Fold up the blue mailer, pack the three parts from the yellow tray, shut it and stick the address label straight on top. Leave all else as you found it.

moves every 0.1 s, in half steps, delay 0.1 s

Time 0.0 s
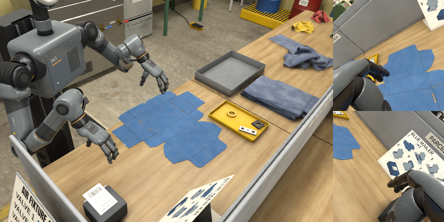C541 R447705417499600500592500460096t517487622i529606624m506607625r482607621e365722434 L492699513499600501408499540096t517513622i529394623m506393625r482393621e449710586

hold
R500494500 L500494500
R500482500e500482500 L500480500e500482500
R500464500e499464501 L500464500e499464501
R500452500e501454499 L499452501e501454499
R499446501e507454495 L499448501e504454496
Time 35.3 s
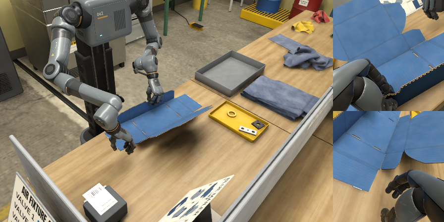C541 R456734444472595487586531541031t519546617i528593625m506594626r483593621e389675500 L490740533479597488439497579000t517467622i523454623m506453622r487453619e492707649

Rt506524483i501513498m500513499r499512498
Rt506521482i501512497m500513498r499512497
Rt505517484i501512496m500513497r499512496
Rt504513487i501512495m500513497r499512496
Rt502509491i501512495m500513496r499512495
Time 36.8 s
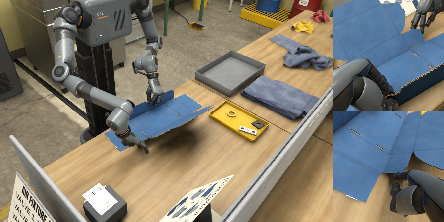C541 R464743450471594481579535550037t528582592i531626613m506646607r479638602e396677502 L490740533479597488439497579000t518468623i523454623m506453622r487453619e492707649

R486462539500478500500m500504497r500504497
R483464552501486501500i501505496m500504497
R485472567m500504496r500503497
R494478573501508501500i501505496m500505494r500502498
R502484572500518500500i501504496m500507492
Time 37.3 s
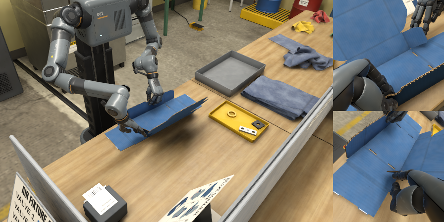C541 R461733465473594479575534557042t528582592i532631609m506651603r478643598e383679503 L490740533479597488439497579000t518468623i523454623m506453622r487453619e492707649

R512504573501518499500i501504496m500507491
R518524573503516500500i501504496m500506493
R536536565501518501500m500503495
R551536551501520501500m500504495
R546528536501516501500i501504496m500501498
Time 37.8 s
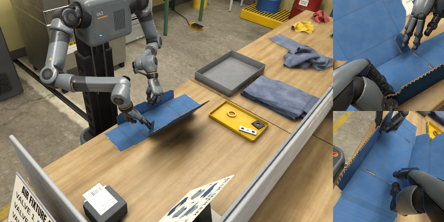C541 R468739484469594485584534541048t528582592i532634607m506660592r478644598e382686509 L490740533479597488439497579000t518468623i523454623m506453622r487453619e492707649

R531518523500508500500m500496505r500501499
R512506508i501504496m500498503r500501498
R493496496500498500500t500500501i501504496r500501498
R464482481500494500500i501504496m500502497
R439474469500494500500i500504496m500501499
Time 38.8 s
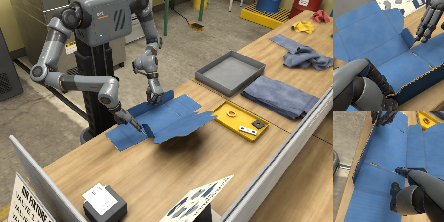C541 R449735477467594489591534524050t528582593i533643597m506655599r478645597e365684512 L490740533479597488439497579000t518468623i523454623m506453622r487453619e492707649

R422502526492526506500i500503496m500498502
R423502538493522507500m500498502
R426502540493520507500m500499501
R438502536493518507500
R449502529496514507500
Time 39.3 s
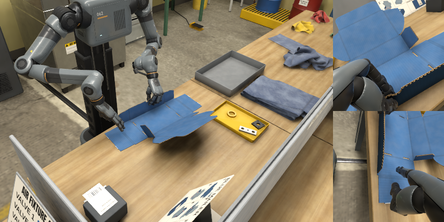C541 R428734486460591490592540502050t528582593i534644595m506653601r478644597e345680522 L490740533479597488439497579000t518468623i523454623m506453622r487453619e492707649

R472502515499508504500
hold
hold
hold
hold
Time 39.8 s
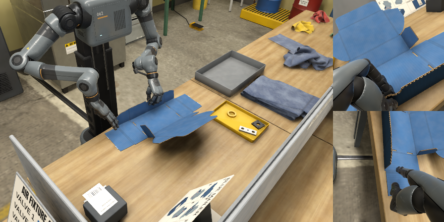C541 R424734488459591491591541499050t528582593i534645595m506653601r478644597e342679524 L490740533479597488439497579000t518468623i523454623m506453622r487453619e492707649

R480506534496506502500
R462508566490514502500
R458506576489516501500 L500514503
R468506571489514501500
R503506559
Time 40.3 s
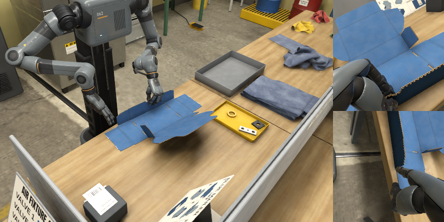C541 R416735504457590488590541485050t528582593i534645595m506653601r478644597e331676536 L490740534479597488439497579000t518468623i523454623m506453622r487453619e492707649

R535506548499502501500
R550506537499500501500
R554506527497500500500
R558504496490500502500
R565502470485500502500r500502497
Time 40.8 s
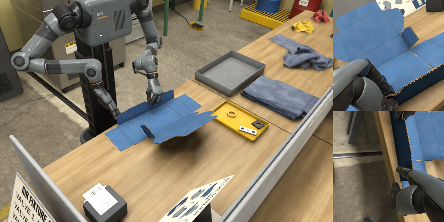C541 R426736509456588484589541481049t528582593i534645595m506651603r479641601e340684533 L490740533479597488439497579000t517468623i523454623m506453622r487453619e493707649

R578500468482496502500r499507492
R584498476485494502500m500503497r499508491
R579496488489490501500
R571496497493486499500i500503495m500502498r500499501
R553500507499474499500i500503495m500501500r500499501 Lt504475490m500502499r500500501
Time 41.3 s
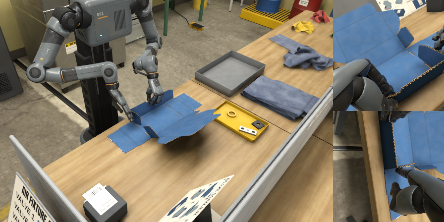C541 R446734504456585471590540481050t528582593i533643596m506654601r478648593e359692524 L490740533479597488439497579000t518468623i523454623m506453621r487454619e492707649

R539502514500466500500i500503495m500499500
R523504513500472500500m500499501
R512504508501482499500 Lr500502499
R504502501501496499500t500499501
R497502497500508500500t499498503
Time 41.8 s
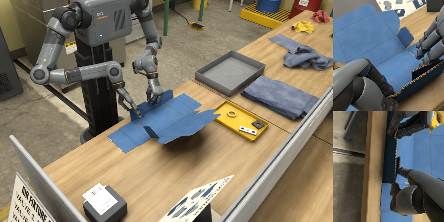C541 R452734505463585463592539498050t528582594i533644596m506653601r478645596e361692522 L490740533479597487438497579000t518468623i523454623m506453621r487454620e492707649

R488502489500520500500t499498504i500504495
R475502480501528501500t499499502
R456502471507526501500t500501499i500503495
R440504465514520499500t501502497i500503495
R431506469520510499500t501502497i500501498
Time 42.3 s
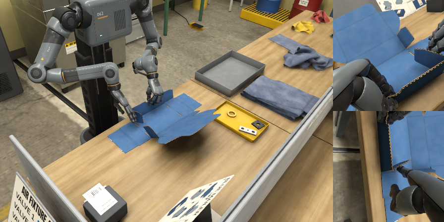C541 R442735500457587477590540481052t527581596i534646592m506653601r478645596e355690524 L490740533479597487439497579000t518468623i523454623m506453621r487454620e492707649

R428506478525504499500i500501499
R426508487528500496500t500500498i500501500
R426512489529496494500i500499500e432462536
R427514488525492493500i500498503
R430518482518490492500i500497504
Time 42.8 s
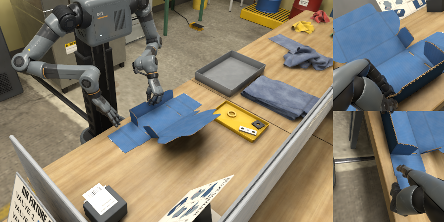C541 R421737496461592498592539493051t528582593i534645593m506653601r478645596e337680532 L490740533479597487439497579000t518468623i523454623m506453621r487454620e492707649

R431528472509488490500t500500501
R433536464505484488500
R442538466501484490500
R453534471500488492500
R472522483498492496500
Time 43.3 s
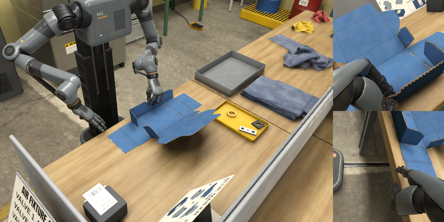C541 R404745488471596498595529508050t527582594i533643596m506653601r478645596e329674538 L490740533479597487439497579000t518468623i523454623m506453621r487454620e492707649

R493510493
hold
hold
R501502501
hold
R504502496 L506502497507498507500
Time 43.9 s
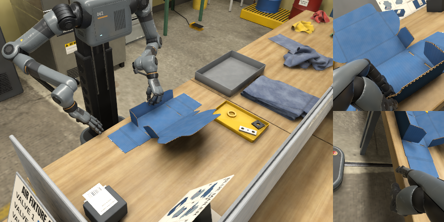C541 R403746487471596497595529508050t527582594i533643596m506653601r478645596e328673539 L490740533479597487439497579000t518468623i523454623m506453621r487454620e492707649

R512502487500496500500 L514482488518498516500
R516502479500494500500 L522462479525500523500
R516502479500494500500 L523450475527502527500
R516502479500494500500 L522450479525502526500
R519504476500492500500 L519454482524500522500t503475490i499515492m500501499
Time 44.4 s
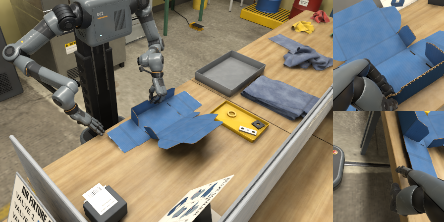C541 R406746483471596496595529512050t527582594i533643596m506653601r478645596e332675534 L494732529462593505441472576000t518467623i523454624m506453622r487454620e498705633

R526504472500490500500 L515466487518500516500
R535504464501488499500 L510482492510500509500
R546504455500484497500 L504496498504500504500
R558506448500480494500
R558506450501478493500
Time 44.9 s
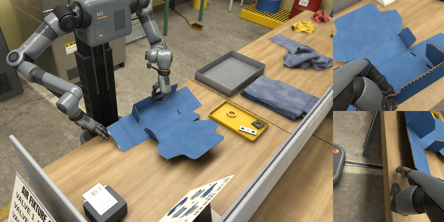C541 R417747471474596493593527526050t527582594i533643596m506653601r478646596e343678523 L496725527453587515445458572000t517467623i523453623m506452622r487453620e500703625

R553508459501478493500
R553510486504480490500 L501502501
R565512518505480486500
R576514542505482486500m500502497
R575514549505484486500m500502497
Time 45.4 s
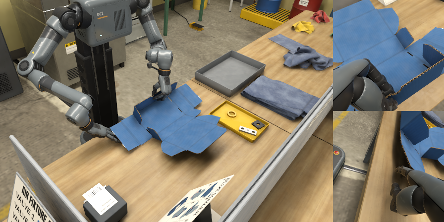C541 R431750468484598493589518542050t527582594i533643596m506653602r478646596e356683516 L496725527453587515444458572000t517467623i523453624m506453621r488454619e500703625

R559510542505488488500 L500504503
R532506524m500500501 L499510504497500497500
R513502509500498497500 L495522509491500492500
L489536515484500485500
R502500504m500499500 L484546521479500478500e487514559
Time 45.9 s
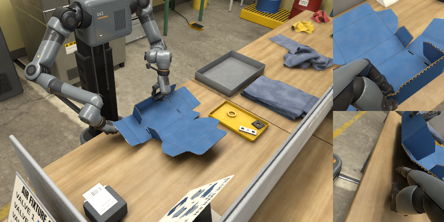C541 R442752475491599495587510549050t527582594i533643596m506654601r478646596e359686517 L495728528457590510442464573000t518467623i523453624m506453621r488454619e498705631

Rm500501499 L481552526475502474500
Rm500499500 L481556526473502476500
Rm500499501 L483552522476500478500
R508494500500496500500 L485538516482500484500
R521482498500488500500 L492524509491502492500
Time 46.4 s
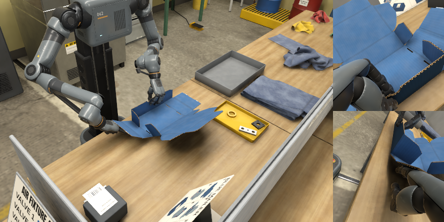C541 R442752475491599494587511549049t527582594i533642597m506653602r478646595e360686517 L491740533477597490438494578000t518467623i523453624m506453621r488455619e493707648

R533470500501480501500
R536466505501476501500i500501499 L503518503
R534468510500478500500i500501498m500501499
R530474514501480499500i500501498m500502497 Lm500500501
R509496502504488496500i500501499m500505494
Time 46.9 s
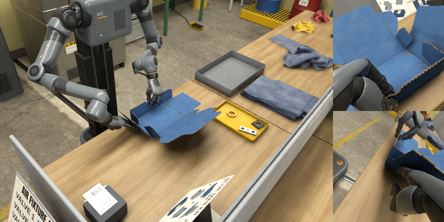C541 R449743476492599493576511564048t527582594i533643596m506650604r478646595e367684511 L490740533479597487438498579000t518467623i523453623m506453621r488455619e492707650

R475526477508498491500i500500501m500508491
R453546457512506487500m500508491
R448548450515508484500m500506492
R460538464512506487500m500502496
R482518484507504493500i500500499m500499500
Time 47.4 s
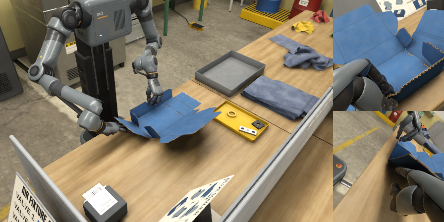C541 R441751469503600502577497564053t527582594i533643596m506659594r478646595e366685512 L490740533479597487438498579000t518467623i523453623m506453622r488455619e492707650

Rm500496505
R503502500i500500499m500495507
hold
Ri500500501
hold
